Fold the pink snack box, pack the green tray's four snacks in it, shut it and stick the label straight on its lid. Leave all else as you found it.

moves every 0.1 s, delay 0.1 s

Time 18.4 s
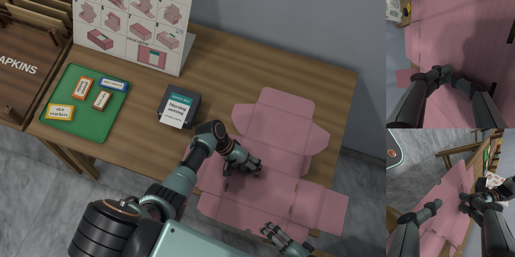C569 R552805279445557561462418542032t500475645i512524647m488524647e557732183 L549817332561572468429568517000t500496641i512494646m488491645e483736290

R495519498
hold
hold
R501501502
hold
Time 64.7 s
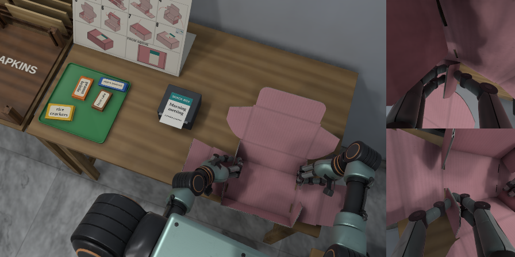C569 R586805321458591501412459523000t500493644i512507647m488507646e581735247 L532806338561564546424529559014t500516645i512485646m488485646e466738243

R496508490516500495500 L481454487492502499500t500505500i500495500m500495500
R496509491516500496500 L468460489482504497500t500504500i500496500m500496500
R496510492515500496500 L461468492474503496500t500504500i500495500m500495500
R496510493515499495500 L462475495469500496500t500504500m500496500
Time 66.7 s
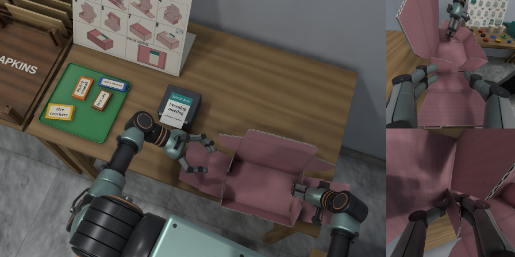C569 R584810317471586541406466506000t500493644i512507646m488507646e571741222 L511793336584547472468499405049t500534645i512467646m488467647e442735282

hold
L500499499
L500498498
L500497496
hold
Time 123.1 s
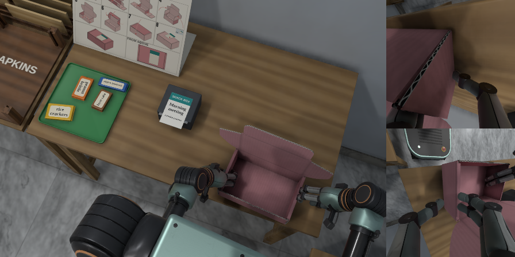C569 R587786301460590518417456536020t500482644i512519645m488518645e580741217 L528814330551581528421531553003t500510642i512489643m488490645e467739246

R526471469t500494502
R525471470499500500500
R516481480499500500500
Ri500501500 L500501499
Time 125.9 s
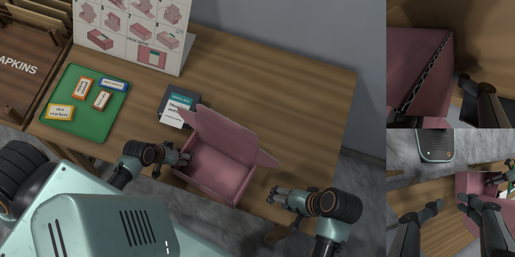C569 R560773299463591521421458544026t500478645i512521646m488521647e552737215 L494814347553581524426531560003t500510643i512490643m488489646e426739268

hold
hold
hold
hold
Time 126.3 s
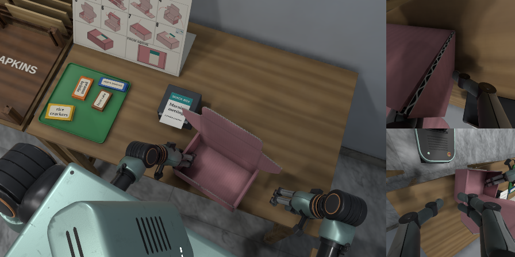C569 R561774298463591521421457544026t500478645i512521646m488521647e552737215 L495814346553581524426531560003t500510643i512490643m488489646e427739268

hold
hold
L484500489501490500500
L468501481502481500500
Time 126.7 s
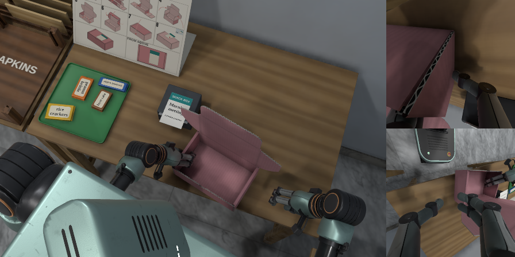C569 R561774298463591521421458544026t500478645i512521646m488521647e552737215 L494814346553581525425531559003t500510643i512490643m488489646e427739268

L457501485502482500500
L455501498502489500500
L454501510502495501500
L454501515
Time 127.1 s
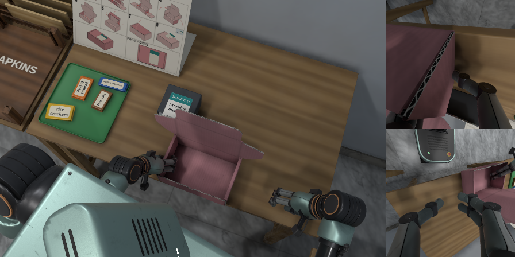C569 R561773298463590521421457544026t500478645i512521646m488521647e552737215 L477814343545581537414529542003t500510643i512490643m488489646e417735258

L455501516501499501500
L456501515
L455501515501500501500
L455501515
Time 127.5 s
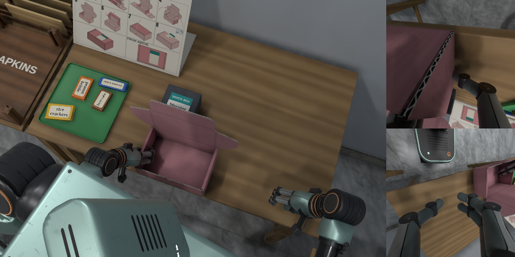C569 R561774298463591521421458544026t500478645i512521646m488521647e552737215 L459814350544582538413527541003t500510643i512490643m488489646e399732265

L455501515501500501500
L457501514
L472501509501500501500
L489501504
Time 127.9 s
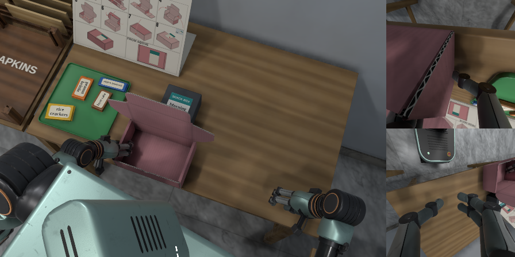C569 R561773298463591521421458544026t500478645i512521646m488521647e552737215 L442814356542582538413526541003t500510643i512489643m488489646e383726275

hold
hold
hold
hold
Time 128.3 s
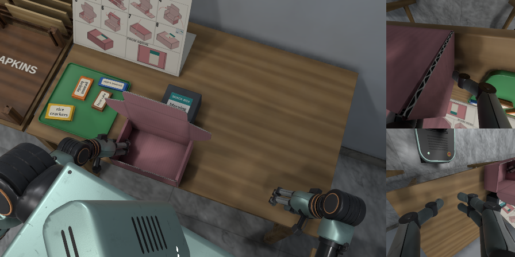C569 R561773298463591521421458544026t500478645i512521646m488521647e552737215 L441814357542582539412525541003t500510643i512489643m488489646e381725276

Lt500479488i500515494m500519490
Lt500483491i500512496m500516492
Lt500488494i500508497m500512494
Lt500496498i500503499m500504498
Lt500501500i500499500m500499500
Lt500502500i500498500m500498500
Lt500502500i500498500m500498500
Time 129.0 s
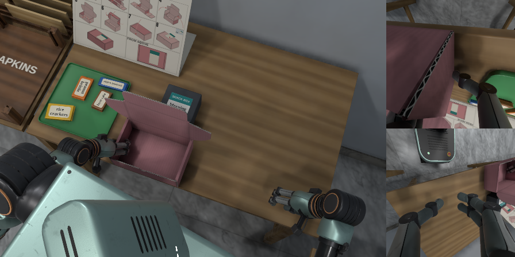C569 R561773298463591521421458544026t500478645i512521646m488521647e552737215 L441814357542582539412525541007t500511643i512488644m488487646e381725276

hold
Lt500504500i500496501m500496500
Lt500506501i500493502m500494500
Lt500507502i500490503
Li500490503
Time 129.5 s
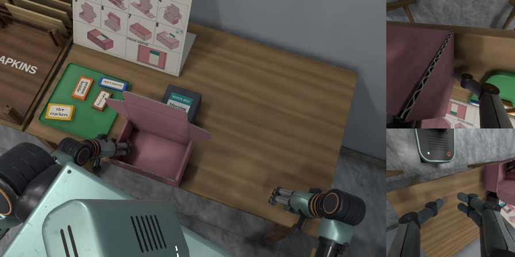C569 R561773298463591521421458544026t500478645i512521646m488521647e552737215 L441814357542582539412525541015t500516643i512484644m488483646e381725276

Lt500509502i500489502m500496500
Lt500510502i500491501
Lt500511503
L499501499t500511503i500501500
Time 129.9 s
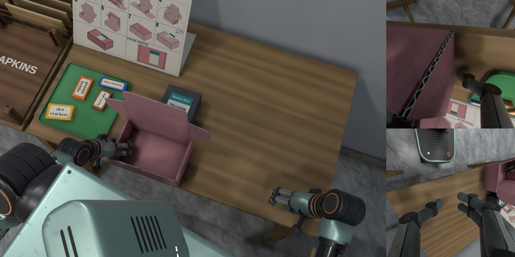C569 R561773298463591521421458544026t500478645i512521646m488521647e552737215 L441814357542582539413525542027t500519644i512472647m488478646e381725276

Lt500514503m500496501
Lt500515502i500504499m500497500
L498498499t500515502
L497479499t500514502i500502500m500499500
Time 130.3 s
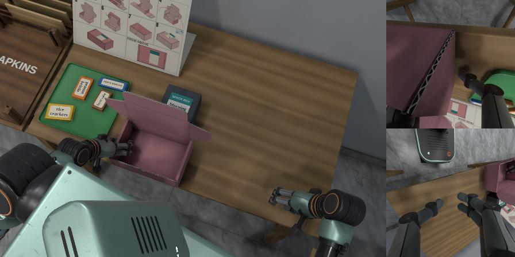C569 R561773298463591521421458544026t500478645i512521646m488521647e552737215 L441814357542582539413525542033t500524645i512472647m488475647e381725276

L496457499
L493447500t500497500
L488448500t500498499i500499500m500498500
L480463504497492499500t500492498i500502499m500502499
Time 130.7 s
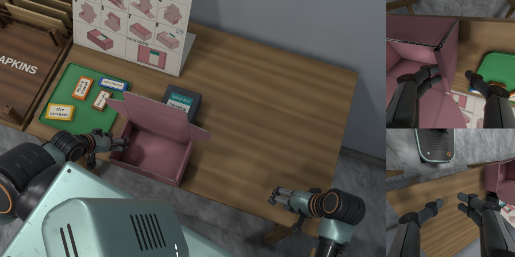C569 R561773298463591521421458544026t500478645i512521646m488521647e552737215 L438797357542582539412525541043t500534646i512474647m488474647e364709284

L472480510493483499500t500495499i500498500m500498500
L466493516490475498500t500499500i500495500m500495500
L464501521488467498500
L461506523485460499500t500505500i500493500m500494500
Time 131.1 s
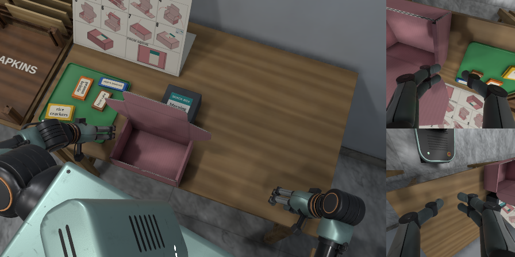C569 R561773298463591521421458544026t500478645i512521646m488521647e552737215 L428790361535585539406529520040t500530645i512473646m488473646e356695297

L462508523484458499500
L461508524483457498500t500506500i500494500m500494500
L461508525483457498500
L461508525484458499500t500506500i500494500m500494500
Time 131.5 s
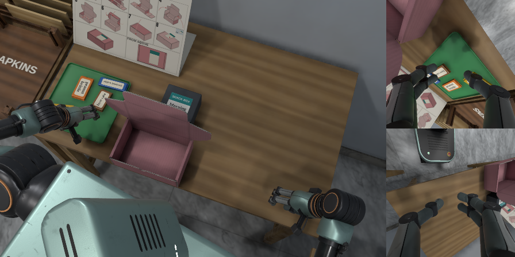C569 R561773298463591521421458544026t500478645i512521646m488521647e552737215 L409794372512594531418527450053t500536645i512465646m488466646e357694308

L460509525483457499500i500496500
L460509524484458499500t500506500i500494500m500494500
L461508524484459499500
L468507519486465499500
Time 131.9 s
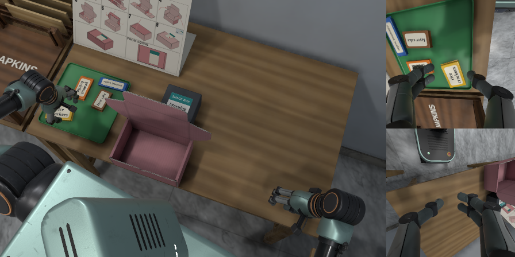C569 R561773299463591521421458544026t500478645i512521646m488521647e552737215 L394797382501599513458512410063t500541645i512460646m488461646e363701311

L484503509493481499500
L495500502498494500500
hold
hold
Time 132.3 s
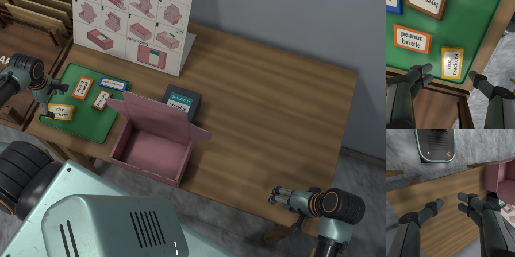C569 R561773299463591521421458544026t500478645i512521646m488521647e552737215 L385800387501600499489500401069t500543645i512458646m488458646e369708317

L498511498501499501500
L497523499501498501500
L498526499501498501500
L499522499
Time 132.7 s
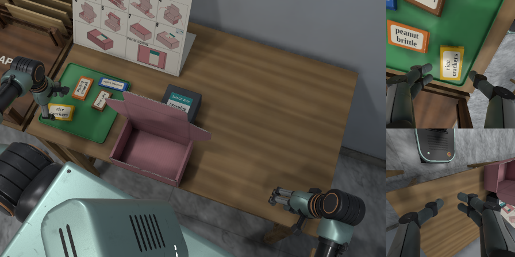C569 R561773298463591521421458544026t500478645i512521646m488521647e552737215 L385806387500600500491500400069t500543645i512458646m488458646e374713316

L499518499
L500516499
L500509498
hold
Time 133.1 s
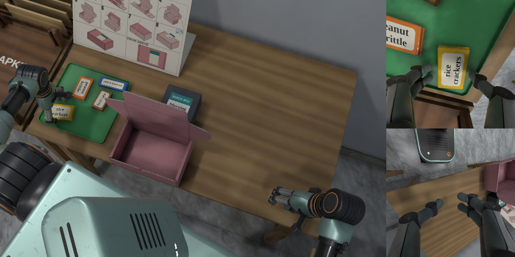C569 R561773299463591521421458544026t500478645i512521646m488521647e552737215 L384814387499600501491500400069t500543645i512458646m488458646e379718317

L500499499
Lt500496500i500504500m500504500
Lt500493500i500507500m500506500
Lt500496500i500503500m500503500
Lt500498500i500503500m500503500
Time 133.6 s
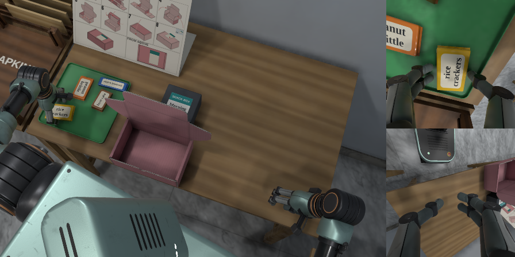C569 R561773299463591521421458544026t500478645i512521646m488521647e552737215 L384814387499600501491501400063t500540645i512461646m488461646e379718317

Lt500495500i500505500m500505500
hold
Lt500495500i500505500m500505500
Li500502500m500503500
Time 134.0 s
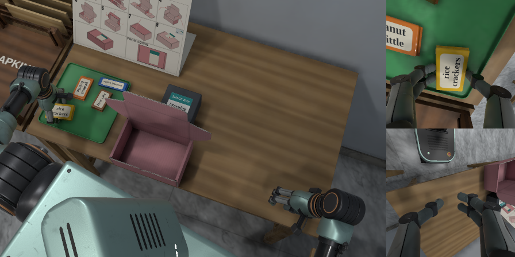C569 R561773299463591521421458544026t500478645i512521646m488521647e552737215 L384814387499600501491501400055t500537646i512465647m488464647e379718317

Lt500491498i500506499m500506499
Lt500486497i500510498m500510498
hold
Lt500486497i500511498m500512498
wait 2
L501482498
L505467495500503500500
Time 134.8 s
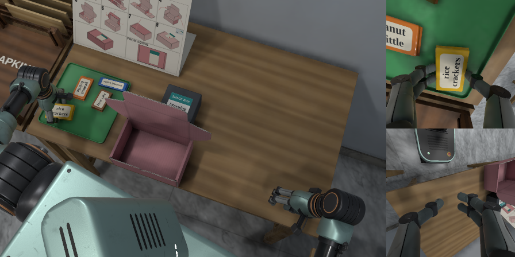C569 R561773299463591521421458544026t500478645i512521646m488521647e552737215 L384813387499600501491501400053t500535645i512465646m488465646e377716316

L517464482500515501500
L532470467499526501500
L541473459498532501500
L543474459498534501500
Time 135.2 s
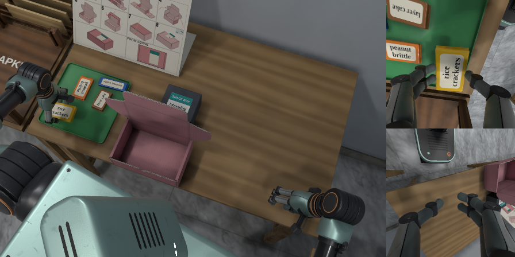C569 R561773298463591521421458544026t500478645i512521646m488521647e552737215 L393800378498600501466500406053t500535645i512465646m488465646e366706311

L545475459498535501500
L546478462498536501500
L552484470498538501500
L556491478499538501500
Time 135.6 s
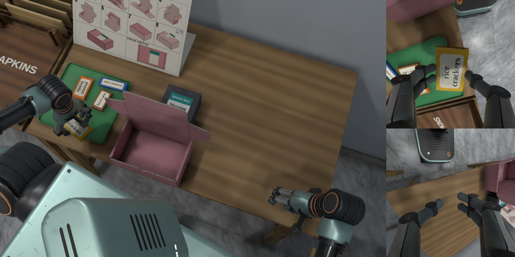C569 R561773299463591521421458544026t500478645i512521646m488521647e552737215 L412790362496600500423497436053t500535645i512465646m488465646e366709304

L557496484499537502500
L555498487499536502500
L556499489498536502500
L556499489499535502500
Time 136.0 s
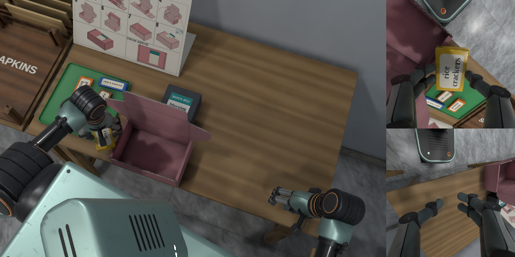C569 R561773298463591521421458544026t500478645i512521646m488521647e552737215 L433789355494600501403495478053t500535645i512465646m488465646e386729294

L552506489499533501500
L545517490499530501500
L531529493499521501500
L516539496500511501500
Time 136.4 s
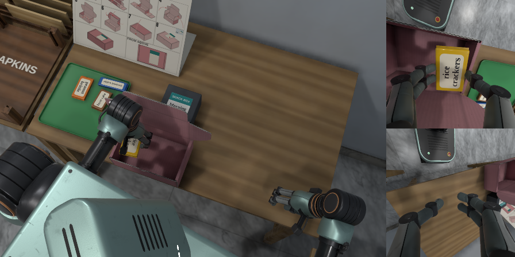C569 R561774298463591521421458544026t500478645i512521646m488521647e552737215 L455792351493600502404493525053t500535645i512465646m488465646e418740282

L503539499501504500500
L498534499
L498527500
L499523500
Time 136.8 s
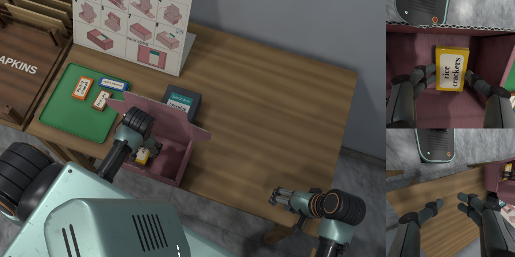C569 R561774298463591521421458544026t500478645i512521646m488521647e552737215 L459808350492600503407492536053t500535645i512465646m488465646e424741280

L500514500t500493499i500506499m500506499
L499506499t500501500i500501500m500501500
Lt500501500i500498501m500498501
Lt500501500i500496501m500496501
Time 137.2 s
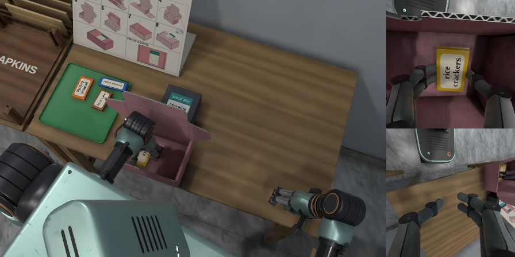C569 R561774298463591521421458544026t500478645i512521646m488521647e552737215 L459814350493600503407493535055t500538646i512466646m488466646e424741281

Lt500502500i500494501m500494501
hold
Li500494501m500494501
Li500493501m500493501
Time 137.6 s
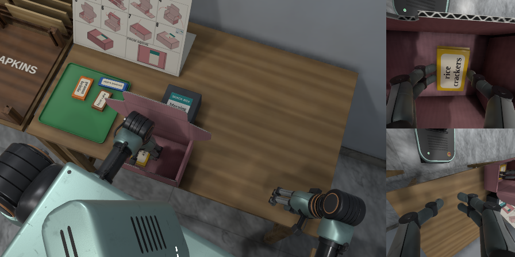C569 R561774298463591521421458544026t500478645i512521646m488521647e552737215 L459814351494600503407493535058t500540646i512465646m488465646e424741281

Li500492501m500493501
Li500492501m500492501
Li500491501m500491501
Li500491501m500491501
L501489498i500490501m500490501
L501465498m500490501
